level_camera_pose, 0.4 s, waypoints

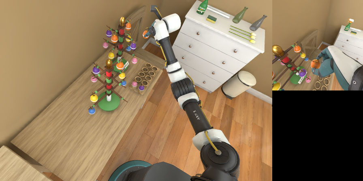R 156 536 744, -47 87 16, 34 1 94, 20, tips 16 21 125, 15 69 126, 7 43 69, -10 42 61, -21 40 55. Base. Camera 904, 14 84 52, 99 -16 0
R539634436453587516534501594020t500500500i500500500m500500500r500500500l500500500 B500500500

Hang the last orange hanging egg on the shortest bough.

R539633435453587517534500594005t500506498i501494499 B483577499
